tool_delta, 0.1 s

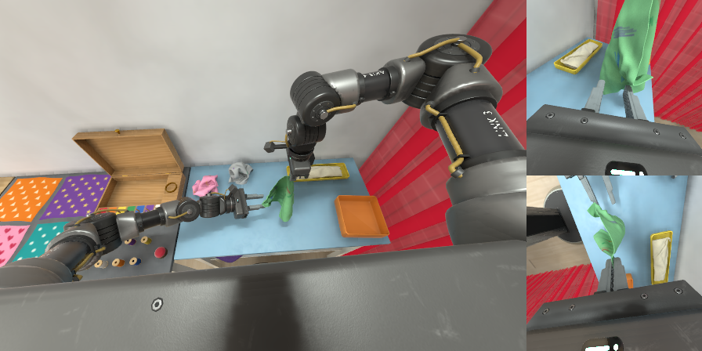R 100 498 319, 0 100 0, -8 0 100, 2. L -6 671 307, 92 31 24, 25 0 -97, 34. Base. Head -5 57. Camera 839, 0 84 54, 100 0 0

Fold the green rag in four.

R500500500500500500498 L494500479500500500500 B500500500 E501500
